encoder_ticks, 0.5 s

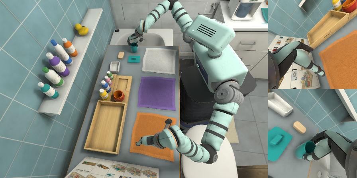R joints 64 106 -41 122 93 -84 99, 528 -404 873, 0 0 -100, 88 -48 0, 46, tips 13 7 105, 18 65 105, 3 66 105. L joints 60 60 10 104 110 -136 65, 581 363 949, 0 0 -100, -99 16 0, 78, tips 12 7 104, 17 -82 106, 3 -85 105. Torso joints 99. Base. Camera 588 478 1693, 1 -50 -86, -98 18 -11
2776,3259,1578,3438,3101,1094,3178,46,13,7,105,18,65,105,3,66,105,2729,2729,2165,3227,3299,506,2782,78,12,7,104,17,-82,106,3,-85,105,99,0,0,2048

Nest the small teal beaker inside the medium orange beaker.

2882,3171,1617,3399,3209,907,3206,31,14,21,104,17,55,103,3,61,104,2729,2728,2165,3226,3298,506,2782,78,12,6,105,18,-86,105,3,-86,105,99,0,0,2048
